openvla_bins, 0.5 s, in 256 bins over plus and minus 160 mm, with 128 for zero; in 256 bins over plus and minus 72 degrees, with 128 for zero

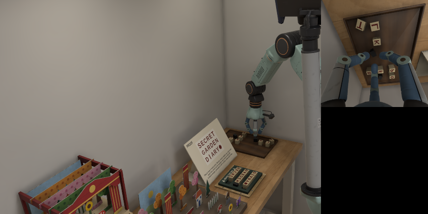R 493 132 1825, 10 92 38, -96 19 -19, 28, tips 0 -22 146, 19 11 146, -19 11 146. Base. Camera 943, -10 -92 -39

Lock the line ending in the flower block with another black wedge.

131 151 138 128 130 129 51 128 128 128 128 128 128 128 128 128 128 128 128
